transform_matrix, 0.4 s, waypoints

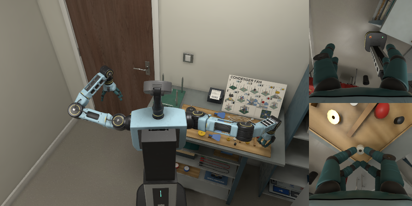R 90 -719 68, 0 0 -100, 38 -92 0, 13, tips 19 -15 130, 19 15 130, -19 5 127, -19 -7 127. L 339 321 314, 0 0 -100, 0 -100 0, 112, tips 19 66 131, 19 -66 131, -19 -66 131, -19 66 131. Base. Camera -943 -9 1457, 73 2 -69, -1 -100 -4
right matrix: 0.925 0.380 0.002 0.090 0.380 -0.925 0.001 -0.719 0.002 0.000 -1.000 0.068; gripper: 0.013; thumb: 0.019 -0.015 0.130; index: 0.019 0.015 0.130; middle: -0.019 0.005 0.127; ring: -0.019 -0.007 0.127
left matrix: 1.000 0.000 -0.001 0.339 0.000 -1.000 0.001 0.321 -0.001 -0.001 -1.000 0.314; gripper: 0.112; thumb: 0.019 0.066 0.131; index: 0.019 -0.066 0.131; middle: -0.019 -0.066 0.131; ring: -0.019 0.066 0.131
base: 0.000 0.000 0.000

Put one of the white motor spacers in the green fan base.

right matrix: 0.984 0.180 0.001 0.194 0.180 -0.984 0.006 -0.601 0.002 -0.006 -1.000 0.101; gripper: 0.000; thumb: 0.019 -0.005 0.127; index: 0.019 -0.001 0.124; middle: -0.019 -0.001 0.124; ring: -0.019 0.000 0.124
left matrix: 1.000 0.000 -0.002 0.339 0.000 -1.000 0.001 0.321 -0.002 -0.001 -1.000 0.314
